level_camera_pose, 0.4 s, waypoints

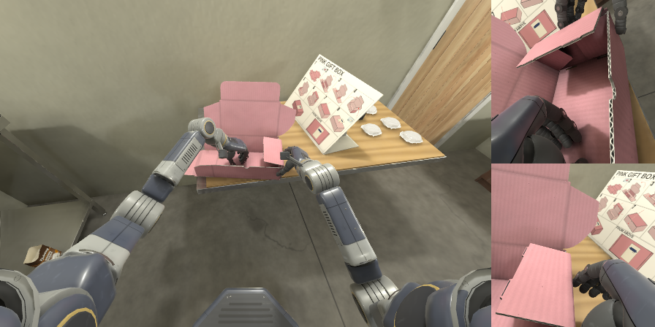R 143 530 466, -40 84 36, 36 -21 91, 82, tips 16 -2 124, 21 96 125, 4 95 125, -12 96 122, -27 95 107. L -32 577 511, 0 100 0, -89 0 -45, 20, tips 16 -29 124, 21 -64 125, 4 -66 125, -12 -68 122, -27 -70 109. Base. Head 0 49. Camera 1366, 0 75 66, 100 0 0
R536632366460584536536479591082t500500500i500500500m500500500r500500500l500500500 L492644378500600500411500455020t500500500i500500500m500500500r500500500l500500500 B500500500 E500500

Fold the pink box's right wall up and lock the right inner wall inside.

R535629366443572540531474591077t500506501i501500500m500499500r500496500l500498501 L492647377500600500411500455019t500499500i500500501m500499500
